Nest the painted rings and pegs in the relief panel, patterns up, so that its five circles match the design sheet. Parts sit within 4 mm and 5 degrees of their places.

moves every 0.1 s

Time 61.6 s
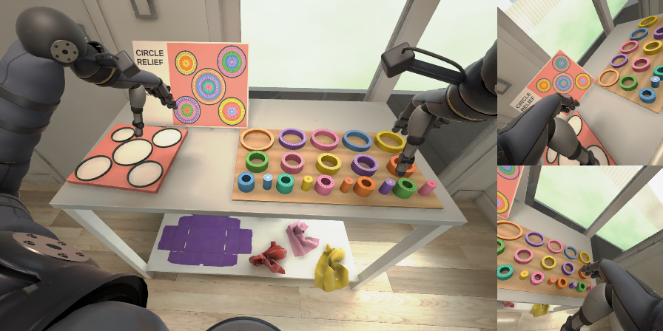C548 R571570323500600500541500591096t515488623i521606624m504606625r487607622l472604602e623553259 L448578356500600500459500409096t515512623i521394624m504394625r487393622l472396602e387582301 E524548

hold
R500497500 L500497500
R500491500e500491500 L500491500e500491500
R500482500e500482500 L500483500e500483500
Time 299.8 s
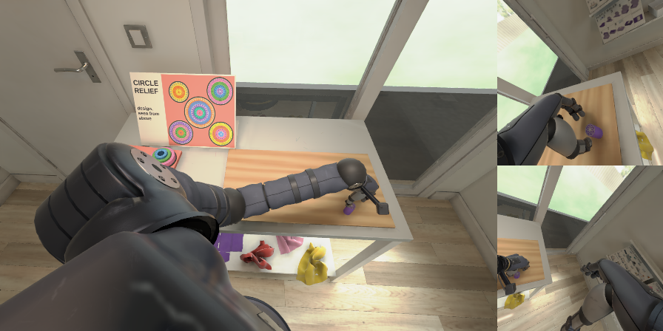C552 R603569286500600500576500565096t515488623i521606624m504606625r487607622l472604602e623551206 L588660336500600500410500456040t515481625i524426625m506426625r490460566l479461560e488626313 E549552

L500520500
L500518500e496500502
L500511499e497498504
hold
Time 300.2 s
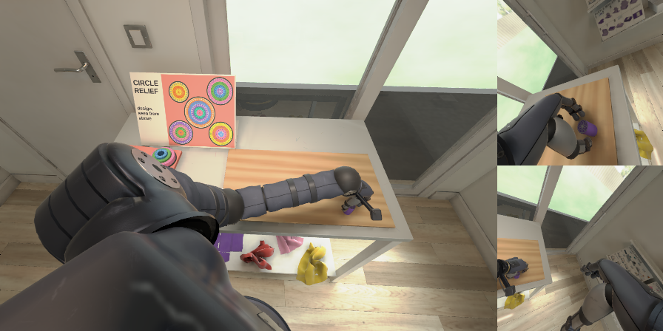C552 R603569286500600500576500565096t515488623i521606624m504606625r487607622l472604602e623551206 L588667336499600500410499456040t515481625i524426625m506426625r490460566l479461560e487626313 E549552

hold
Lt500495500i500504500m500504500
Li500505500m500505500
Lt500495500i500505500
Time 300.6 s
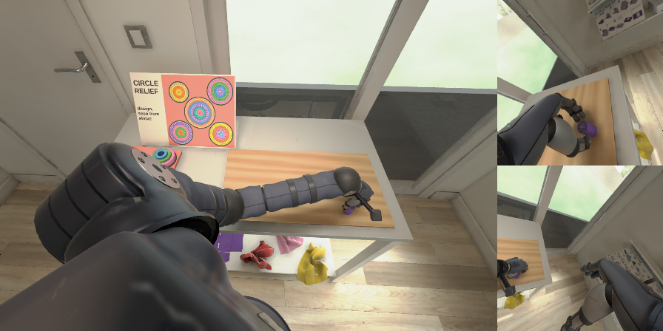C552 R603569286500600500576500565096t515488623i521606624m504606625r487607622l472604602e623551206 L588667336500600500410500456032t515477625i524430625m506430625r490460566l479461560e487627313 E549552

Lt500495500i500505500m500505500
Lt500495500i500505500m500505500
Lt500495500i500505500m500505500
Lt500495500i500505500m500505500
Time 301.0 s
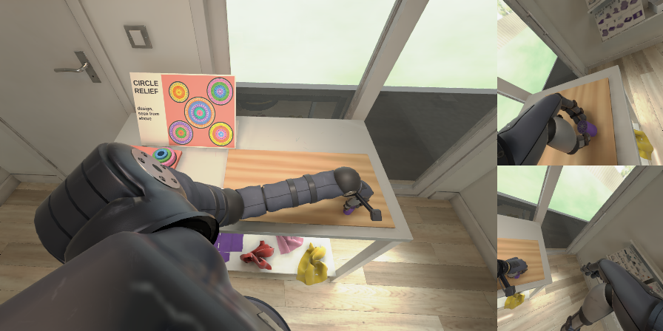C552 R603569286500600500576500565096t515488623i521606624m504606625r487607622l472604602e623551206 L588667336500600500410500456022t515472625i524435626m506435625r490460566l479461560e487627313 E549552

Lt500500499i500501500m500505500
Lt500496498i499502499m500501499
Lt501489497i499504498m500503498r500500498l500499498
Lt501485497i499505499m500503498r500500497l501500497
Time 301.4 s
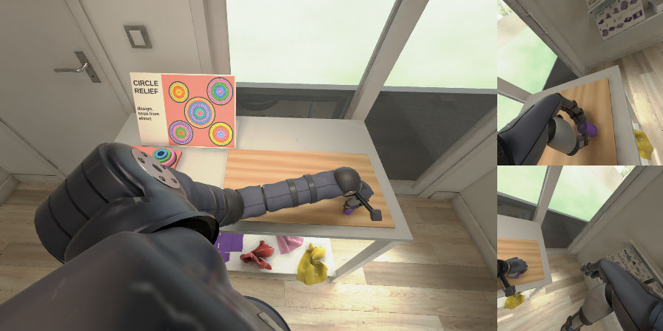C552 R603569286500600500576500565096t515488623i521606624m504606625r487607622l472604602e623551206 L588667336500600500410500456020t515471624i524436625m507436625r490460565l479461559e487627313 E549552

Lt501487497i499506499m500505498r500500497l501500497
Lr500500497l501500497
L500499500t501489497i499507498r500500497
L500498500m499506498r500500497l500500498
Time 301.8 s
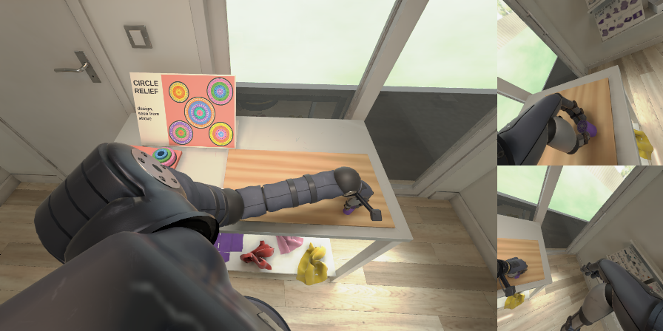C552 R603569286500600500576500565096t515488623i521606624m504606625r487607622l472604602e623551206 L588667336500600500410500456019t515470624i524436626m507436625r490460561l479461555e487627313 E549552

L500493501r500500497l500500498
L500488501t501488497i499507498l500500498
L500483500r500499497l500499498
L499481499i499508498
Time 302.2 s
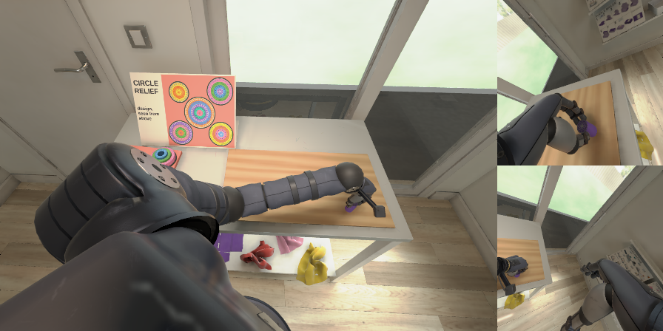C552 R603569286500600500576500565096t515488623i521606624m504606625r487607622l472604602e623551206 L588662336500600500410500456019t515470624i524436626m506436625r490460558l479460553e487626314 E549552

L500487500t501487496l500499499
L500495500m500506498r499499499l500499499
Lt501486496
Lr500499499l500499499
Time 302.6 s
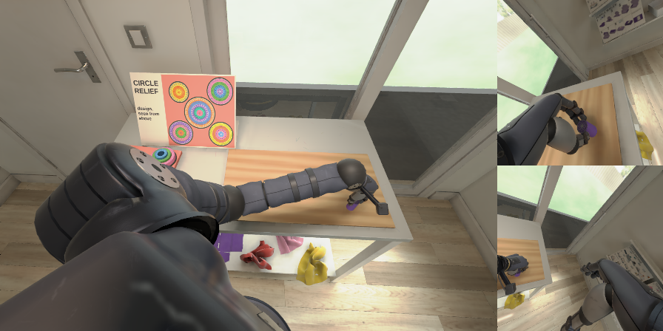C552 R603569286500600500576500565096t515488623i521606624m504606625r487607622l472604602e623551206 L588659336500600500410500456019t515470624i524436626m506436625r490459557l478459552e488625315 E549552

L498500501i499508497r500498499
L488500507500498500500t502485495i499509497m500507497
L476499515500496500500
L464498523500494499500
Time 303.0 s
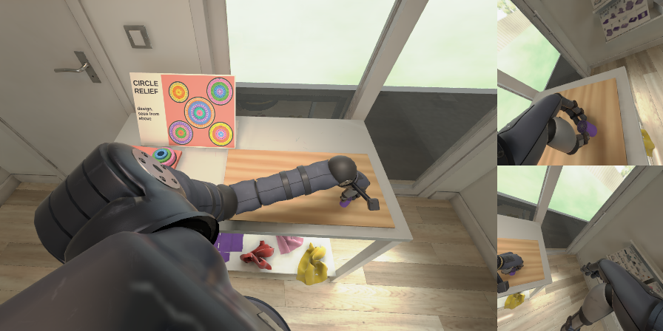C552 R603569286500600500576500565096t515488623i521606624m504606625r487607622l472604602e623551206 L581659340500600500412500452018t515470624i524436625m506437625r490457556l478458551e483626316 E549552

L457497527500492499500t502484495
L453498528499491500500
L453498527499491500500
L453498526500491500500
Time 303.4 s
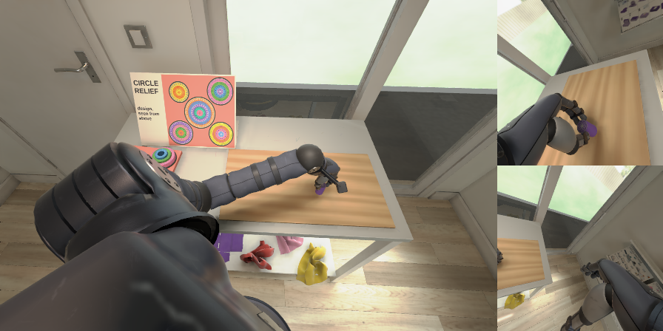C552 R603569286500600500576500565096t515488623i521606624m504606625r487607622l472604602e624551205 L561658352501600499419501441018t515470624i524436625m506437625r490457556l478458551e467626318 E549552

L452498525500491500500
L451497525500490500500
L451497524500489500500
L451498523500489500500
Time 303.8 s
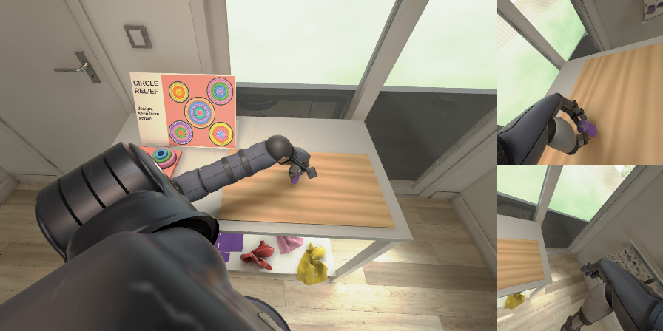C552 R603569286500600500576500565096t515488623i521606624m504606625r487607622l472604602e624551205 L540657363502600500429501429018t515470624i524436625m506437625r490457556l478458551e450624318 E549552

L451498522500489501500
L451498521500489501500
L450498520500489500500
L449498520500488500500
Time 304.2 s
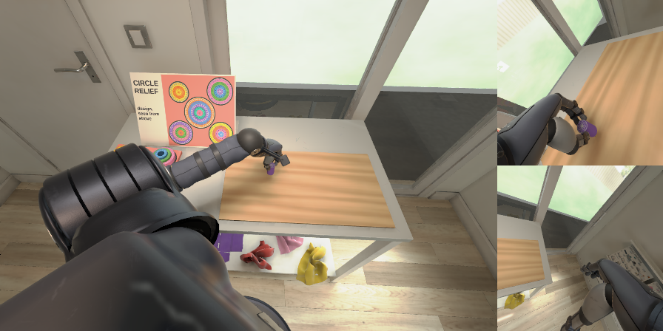C552 R603569286500600500576500565096t515488623i521606624m504606625r487607622l472604602e623551205 L519656372502600500442501419018t515470624i524436625m506437625r490457556l478458551e434619316 E549552

L449497519500488500500
L449497517500488500500
L448498516500488500500
L448498516500488501500
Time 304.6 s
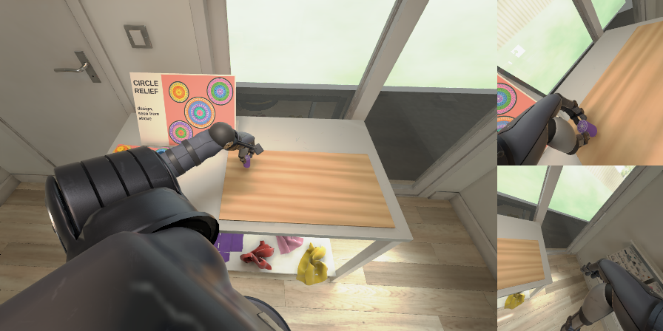C552 R603569286500600500576500565096t515488623i521606624m504606625r487607622l472604602e623551205 L497655379503600500457501410018t515470624i524436625m506437625r490457556l478458551e421614310 E549552

L448498516500488501500
L448498514500488500500
L448498513500488500500
L447497512501489501500e482490484
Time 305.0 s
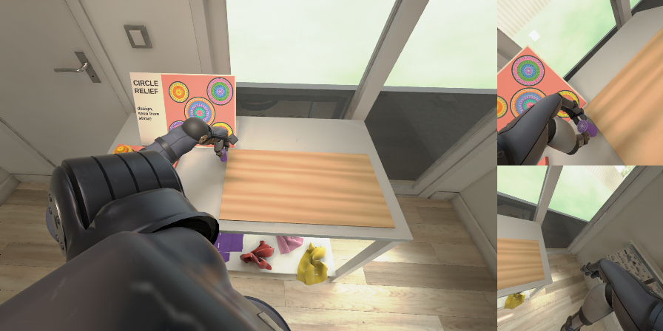C552 R603569286500600500576500565096t515488623i521606624m504606625r487607622l472604602e624551205 L474654385503600501474501404018t515470624i524436625m506437625r490457556l478458551e412610303 E549552

L447498511501489501500e484490484
L447498511500489500500
L447498510500489500500
L446497509500489500500
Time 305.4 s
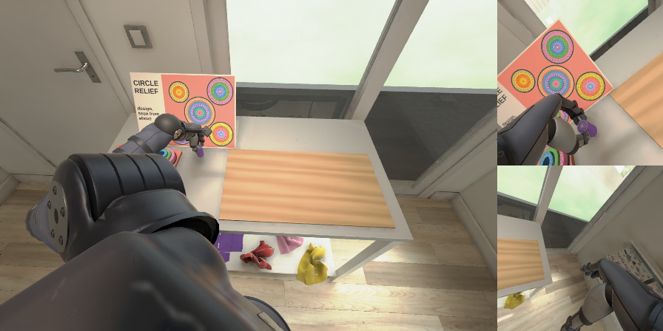C552 R603569286500600500576500565096t515488623i521606624m504606625r487607622l472604602e624551205 L451653390503600502490502401018t515470624i524436625m506437625r490457556l478458551e406606297 E549552

L446497507500490500500
L446498506500490500500
L447498506501491500500
L450499505501491501500
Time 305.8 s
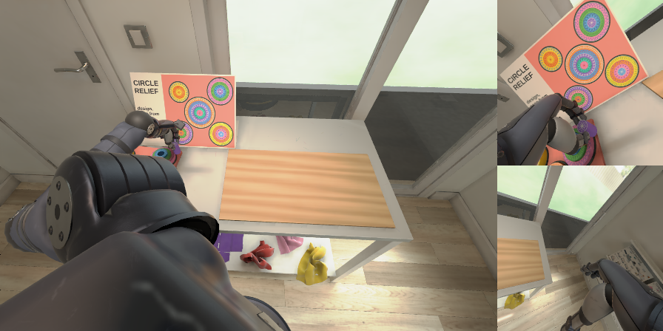C552 R603569286500600500576500565096t515488623i521606624m504606625r487607622l472604602e624551206 L428652393503600502504502400018t515470624i524436625m506437625r490457556l478458551e403603291 E549552

L454500504500492501500
L463501503500494500500
L473502502500496500500t503485496i498510497
L486502500
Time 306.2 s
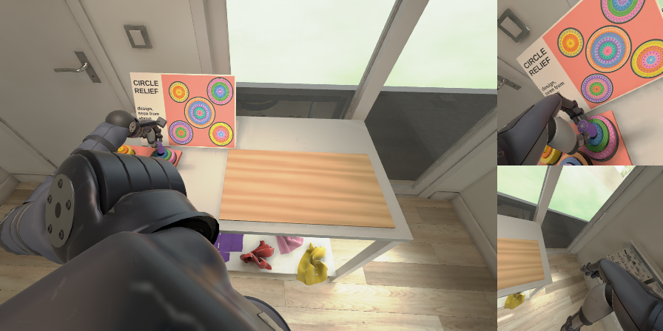C552 R603569286500600500576500565096t515488623i521606624m504606625r487607622l472604602e624551205 L414653394503600502512502401018t515470624i524436625m506437625r490457556l478458551e401601290 E549552

hold
L500500500
hold
hold
L500503500
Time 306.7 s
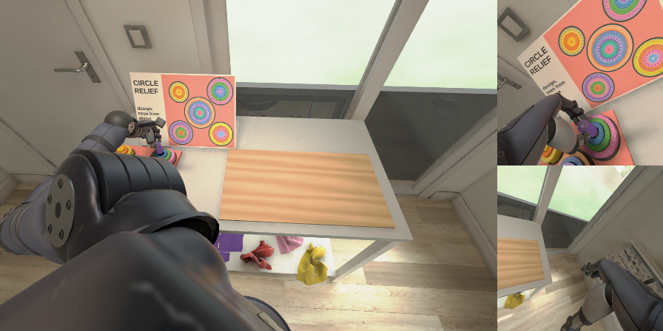C552 R603569286500600500576500565096t515488623i521606624m504606625r487607622l472604602e623551205 L414653394502600502512502401018t516470624i524436625m506437625r490457556l478458551e401601289 E549552

L499505500500499501500
L499506500500498501500
L500504500500496500500e501501501
L500503500500490500500
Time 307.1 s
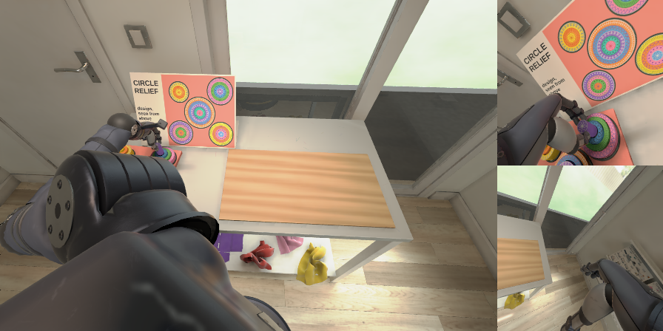C552 R603569286500600500576500565096t515488623i521606624m504606625r487607622l472604602e623551205 L413655394502600502517502401018t516470624i524436625m506437625r490457556l478458551e402602290 E549552

L500502500500484500500
L501503499500482500500
L501502500500481500500t501484495m500506498
L501502500500481500500
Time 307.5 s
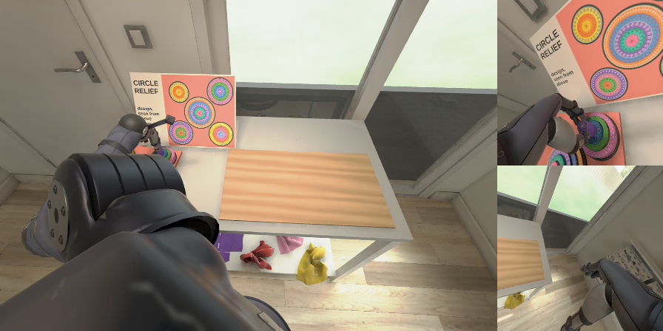C552 R603569286500600500576500565096t515488623i521606624m504606625r487607622l472604602e623551206 L413656394501600503543502410018t515470624i524436625m506437625r490457556l478458551e407608290 E549552

L500505500500482500500
L500515500500489500500
L500522500t501488497i498507498m500505498
L500517500t500496499i499502499m500502499
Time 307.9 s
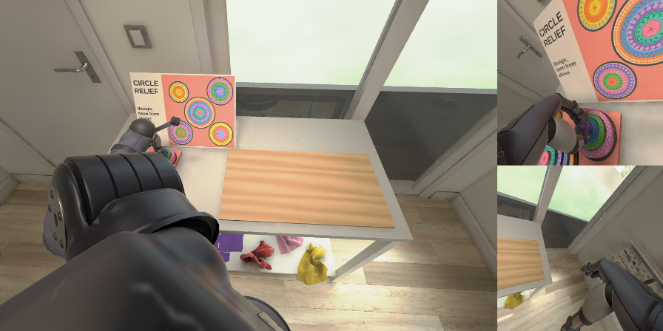C552 R603569286500600500576500565096t515488623i521606624m504606625r487607622l472604602e623551205 L414663394501600503554502416019t515470624i524436625m506437625r490457556l478458551e412613292 E549552

L500507500t500501500i500499500m500499500
L500502499t500502500i501498500m500498500
L500501499t500503500i500497500m500497500
L500501500t500504500i500496500m500496500
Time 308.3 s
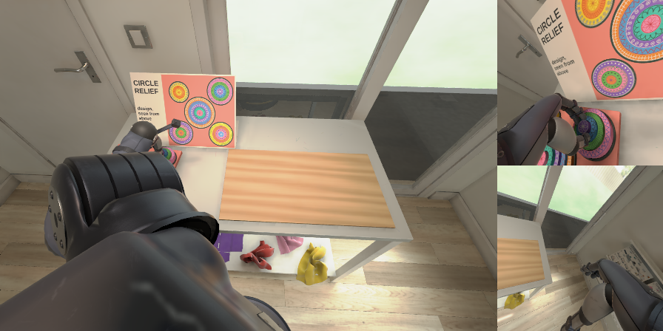C552 R603569286500600500576500565096t515488623i521606624m504606625r487607622l472604602e623551206 L414664394501600503554502416024t515473624i524433625m506434625r490457556l478458551e412614292 E549552

Lt500508500i500492500m500492500r500502504l500501504
Lt500508500m500493500r500501504l500501503
Lr500502507l501502506
Lt500502500i499499500l500501503
